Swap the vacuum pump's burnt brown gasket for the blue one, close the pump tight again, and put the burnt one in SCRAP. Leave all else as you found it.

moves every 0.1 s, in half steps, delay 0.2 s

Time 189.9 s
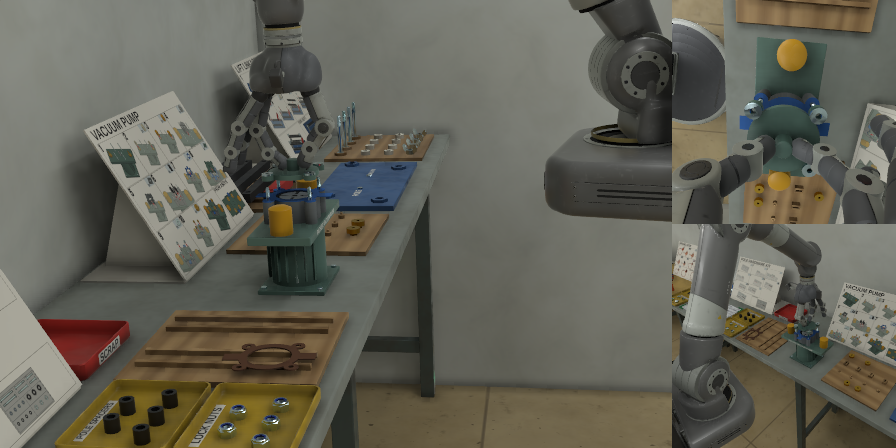C515 R477578644501600500401501516013t500480675i530595676m500517678r470595676e564463631

hold
R500508500
R499516498500502500500
R500516500
R498514501
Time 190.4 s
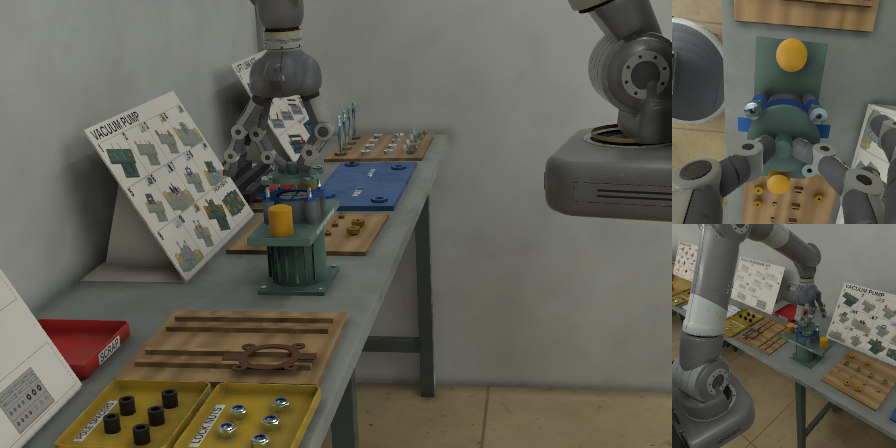C515 R477580643501600501401500516013t500480675i530595676m500517678r470595676e563463631

R500512500
R500512500
R500508500
hold
hold
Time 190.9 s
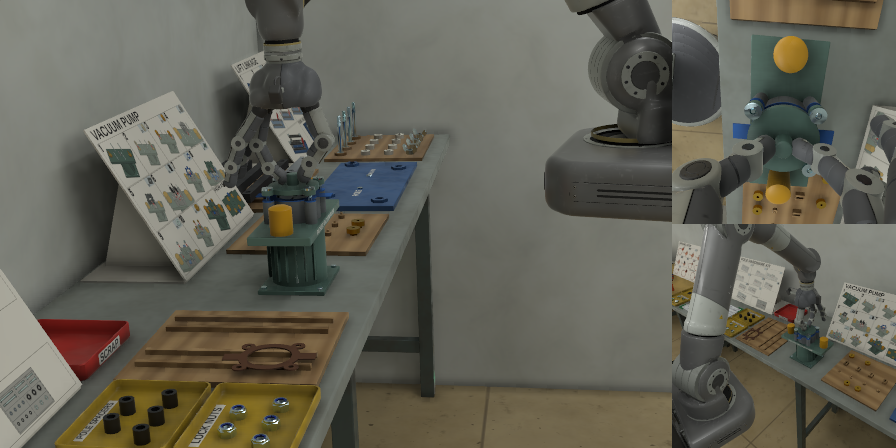C515 R477584643501600500401500517013t500480675i530595676m500517678r470595676e561464631

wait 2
R503500501498502501500
R503502501
R500506500500500500500
R499508498
R500508500
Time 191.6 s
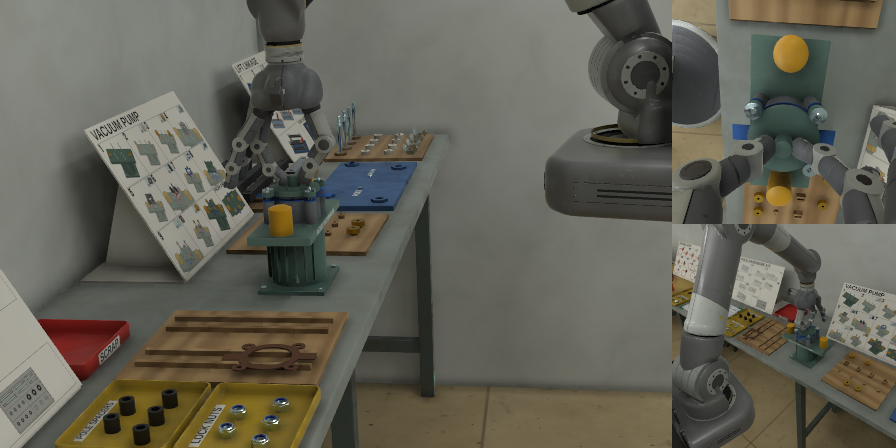C515 R477584644500600500402500518013t500480675i530595676m500517678r470595676e561464632

hold
hold
hold
hold
hold
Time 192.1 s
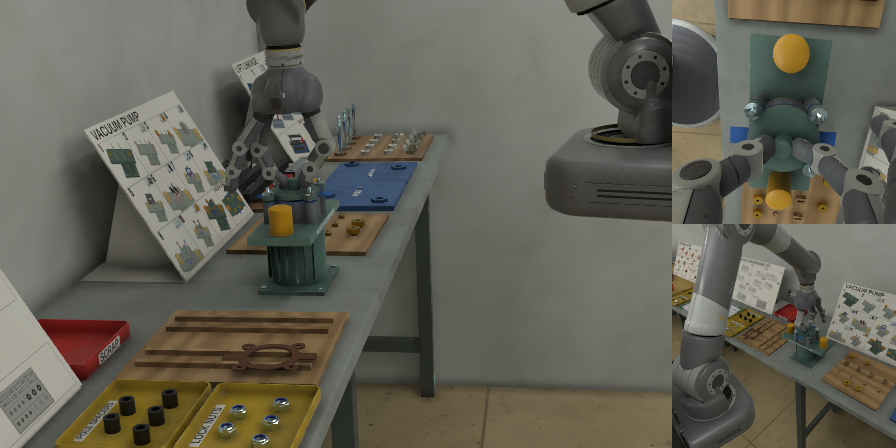C515 R477585643500600500402500517013t500480675i530595676m500517678r470595676e560465632

hold
hold
hold
hold
Rt500508497m500487495
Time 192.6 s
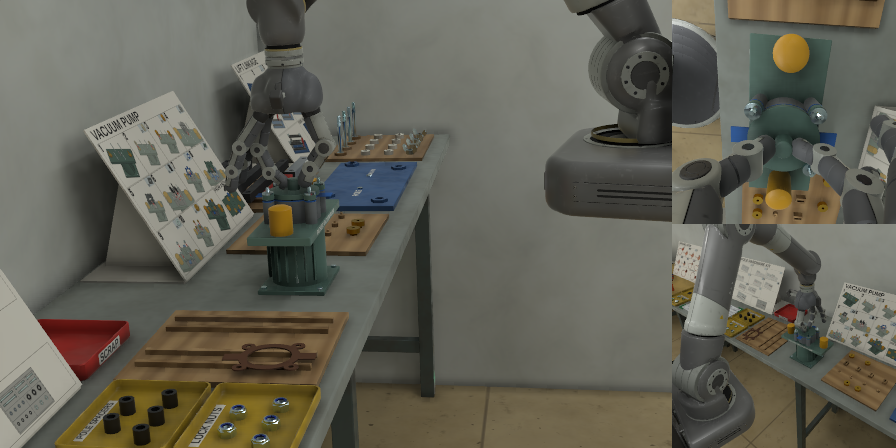C515 R477586643500600500402500517013t500480675i530595676m500517678r470595676e560465632

R500502500t500501500i500502499m500499500r500502499
Rt500496501i500504498m500506502r500504498
Rt500495501m500507502
Rt500493501i500504498m500508501r500504498
Rt500491500i500513493m500508500r500514492
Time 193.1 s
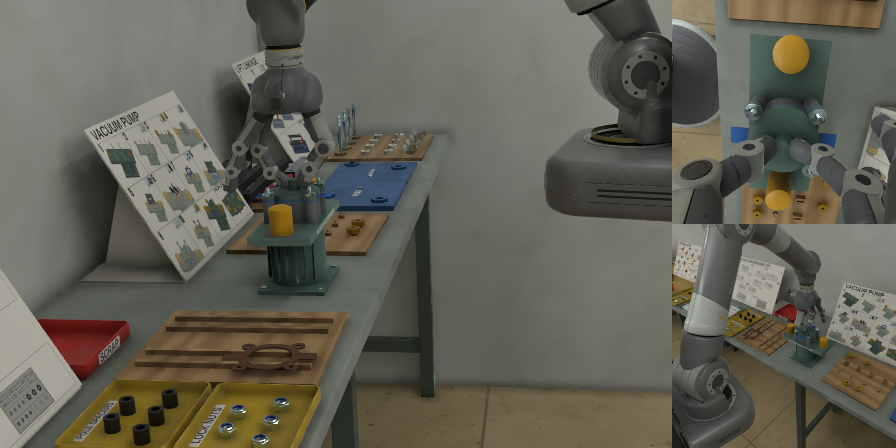C515 R477586643500600500402500517011t500481675i530596675m500515677r470596676e560465632

Rt500494500i500516491r500516490
Rt500495500i500516490r500516490
R500494500t500497501i500514490r500514490
R503476501t500499501i500511491r500511492
R504460509500504500500t500499501m500501501
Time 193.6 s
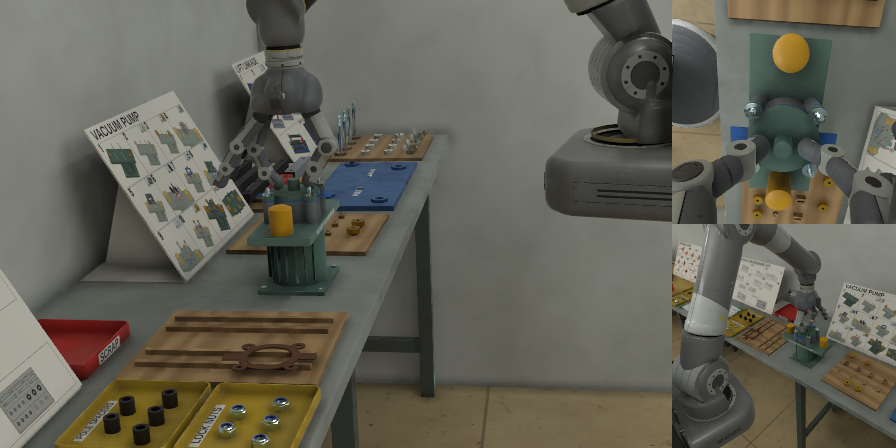C515 R477586643500600500402500517029t500473675i530613666m500525678r470613666e560465632

R518456538500516500500i500504496r500503497
R532466566500528500500m500501500
R540486587500536500500r500503497
R542510595500536500500
R538542591500526500500
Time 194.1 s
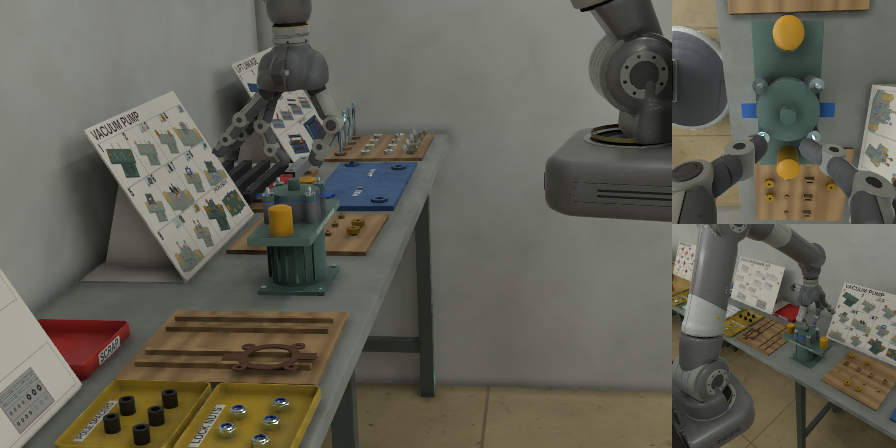C515 R481577651500600500404500529032t500471676i530624657m500526678r470621660e566462633

R534566584500518500500
R529576577500516500500r500504496
R528578575502514499500e459524526
R530578575502514499500
R529578573500514500500
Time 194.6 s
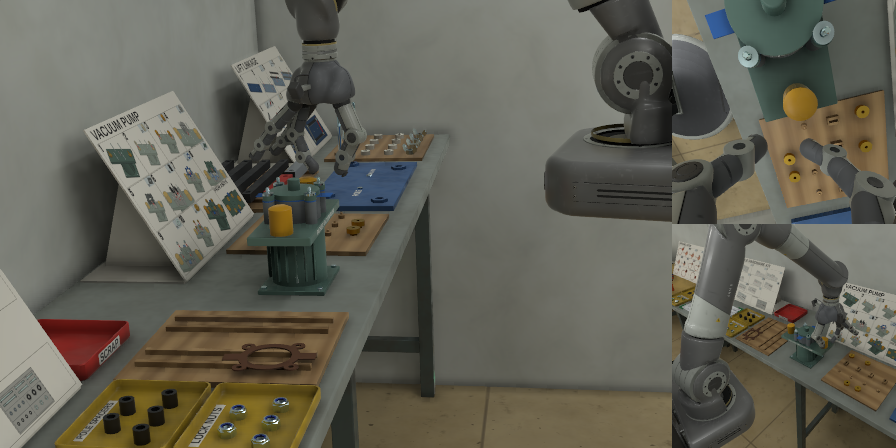C515 R491589676500600500414500551033t500471676i530624657m500527678r470622659e564464640

R527576574501512502500
R525572570501512502500
R522556554501510502500
R516538537503506501500
R508518516
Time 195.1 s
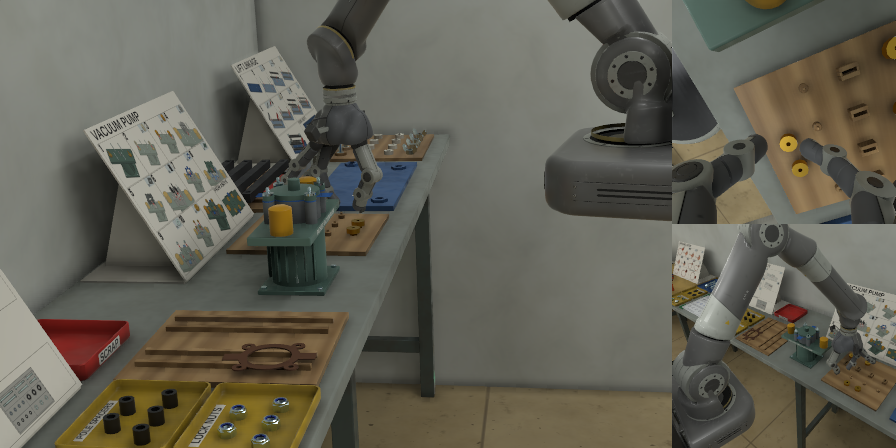C515 R499611696501600499422501562033t500471676i530624657m500527678r470622659e553473652

hold
R499500498
hold
R500504500t500502499r500503498
R498514501t500505499i500498502m500495499r500501499
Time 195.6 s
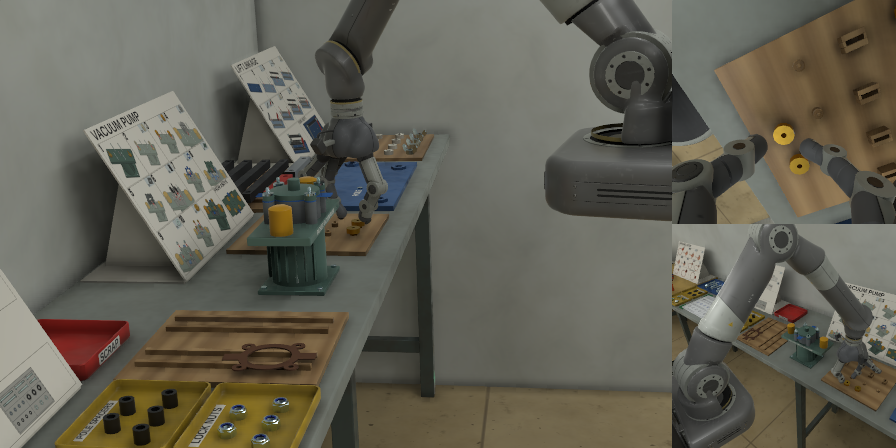C515 R501616701500600500423500564033t500471676i530624657m500527678r470622659e551475655

R497526499t500501499i500501500m500500501r500502498
R497530499t500503499i500498502m500496499r500499501
R500526500t500500501i500501500m500501500r500501499
Rm500499500r500501499
R500502500t500500501m500501501
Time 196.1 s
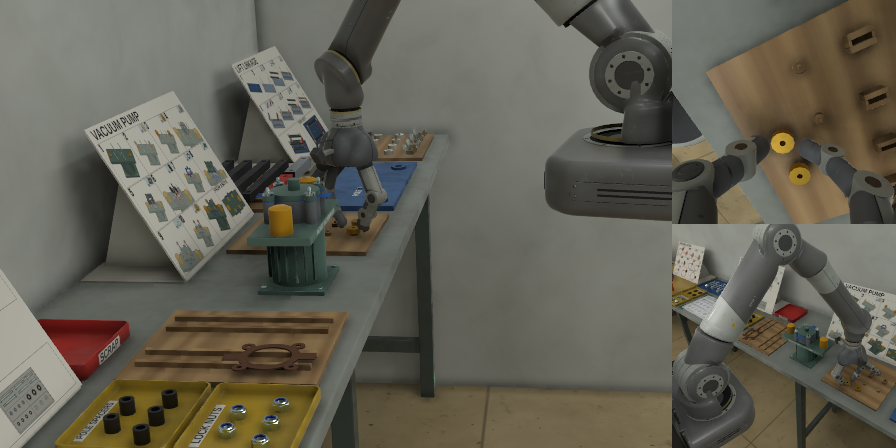C515 R500621701501600500423500564028t500473675i530625657m500525678r470624658e548478657

Rt500501500
Rt500506500m500495500
hold
Rt500506500m500495500
Rt500502499m500499499
